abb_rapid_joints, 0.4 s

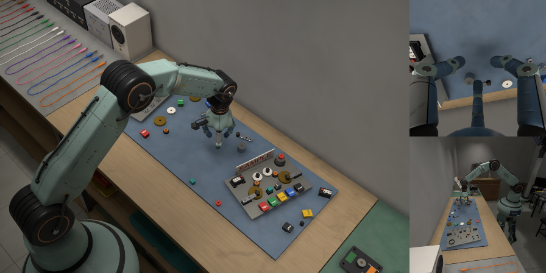R joints 94 48 79 7 53 -52, -50 -606 955, 1 -1 -100, 68 -73 2, 47, tips 0 -31 147, 27 16 146, -27 16 146. Torso joints 310. Base. Camera -644 110 2085, 43 -47 -77, -72 -69 2
MoveAbsJ [94.2,48.3,78.6,7.2,52.9,-51.7], vmax, fine, tool0;
g_MoveTo 47.1;
Set_thumb [0.0,-31.5,146.6];
Set_index [27.2,15.8,146.3];
Set_middle [-27.5,16.0,146.4];
Set_torso [310.0];
Set_base [0.0,0.0,0.0];

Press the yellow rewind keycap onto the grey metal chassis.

MoveAbsJ [105.2,53.4,70.1,6.1,57.2,-65.9], vmax, fine, tool0;
g_MoveTo 47.7;
Set_thumb [0.0,-32.0,146.6];
Set_index [28.0,16.3,146.2];
Set_middle [-28.3,16.2,146.4];
